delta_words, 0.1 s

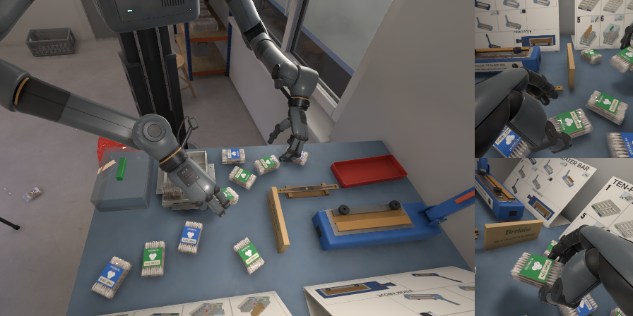R -14 520 277, 31 95 4, 61 -17 -77, 43, tips 17 16 124, 26 76 125, 6 76 125, -13 42 57. L 173 538 473, -48 85 -24, -44 0 90, 60, tips 17 -8 124, 27 -85 125, 6 -86 125, -13 -40 67. Camera 617, 6 78 62, 100 -8 0

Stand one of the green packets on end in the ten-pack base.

R left 5 up 9 away 8 tipnear 7 ccw 5 tipleft 4 close 14t501516497i499492499m500491498r500499500 L left 1 down 2 near 1 tipaway 0 open 1t500500500i500500500m500500500r500500500
